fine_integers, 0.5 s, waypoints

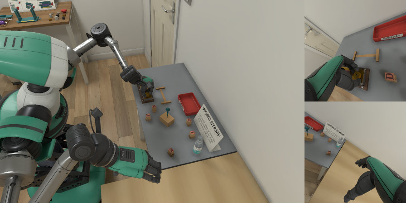R 491 -360 225, 0 0 -100, 100 0 0, 96, tips 15 -12 123, 21 106 124, 4 106 125, -13 107 122, -28 104 102. L 559 151 44, -1 1 -100, -69 -73 0, 21, tips 15 -28 125, 24 -64 126, 6 -64 126, -10 -40 65, -21 -39 59. Camera 520 -605 765, 6 69 -72, 99 -10 -1
49120,-35960,22516,-22210,-22200,17,9600,1496,-1204,12306,2111,10565,12424,395,10633,12532,-1254,10668,12163,-2815,10436,10223,55887,15135,4407,-29159,11596,229,2090,1463,-2833,12484,2410,-6420,12594,640,-6425,12595,-959,-3997,6541,-2121,-3942,5894

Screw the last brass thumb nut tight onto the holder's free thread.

49053,-35898,22603,-22219,-22211,-5,9600,1492,-1200,12307,2112,10562,12425,393,10631,12533,-1256,10666,12164,-2816,10434,10224,55829,15119,4390,-21101,23405,253,322,1674,-4414,11923,2260,-5683,12318,590,-5764,12244,-956,-4034,6103,-2071,-3930,5637
